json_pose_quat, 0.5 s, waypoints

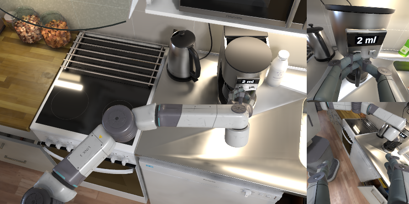R 478 -211 382, 0 80 -60, 94 20 27, 126, tips 0 -75 146, 12 74 147, -12 74 147. L 843 233 237, 70 61 -37, 66 -75 0, 0, tips 0 6 144, 12 0 144, -12 -2 146. Camera 227 -208 1332, 25 47 -85, 82 -57 -7
{"right": {"position": [0.478, -0.211, 0.382], "rotation": [0.259, -0.516, -0.729, -0.367], "gripper": 0.126, "thumb": [0.000, -0.075, 0.146], "index": [0.012, 0.074, 0.147], "middle": [-0.012, 0.074, 0.147]}, "left": {"position": [0.843, 0.233, 0.237], "rotation": [0.196, -0.775, -0.291, -0.526], "gripper": 0.000, "thumb": [0.000, 0.006, 0.144], "index": [0.012, 0.000, 0.144], "middle": [-0.012, -0.002, 0.146]}}

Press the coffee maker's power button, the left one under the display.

{"right": {"position": [0.480, -0.210, 0.382], "rotation": [0.259, -0.516, -0.730, -0.367]}, "left": {"position": [0.843, 0.233, 0.236], "rotation": [0.197, -0.775, -0.292, -0.524], "gripper": 0.001, "thumb": [0.000, 0.005, 0.144], "index": [0.012, -0.002, 0.145], "middle": [-0.012, -0.002, 0.145]}}
